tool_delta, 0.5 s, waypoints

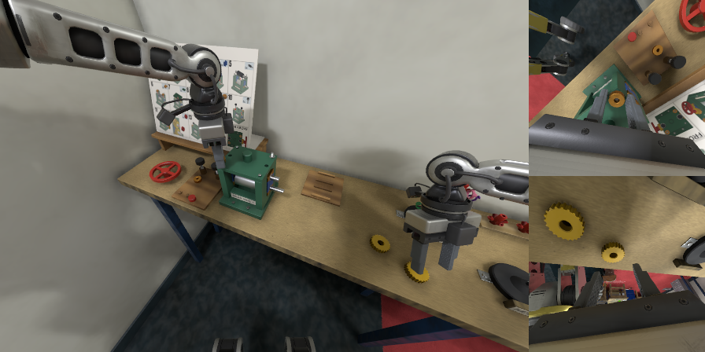R 355 395 138, 6 87 -50, 99 0 12, 55. L -115 287 360, 0 100 0, -23 0 97, 33. Base. Camera 1293, 0 70 72, 100 0 0

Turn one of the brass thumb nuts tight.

R500500500 L500500500500500499481 B500500500
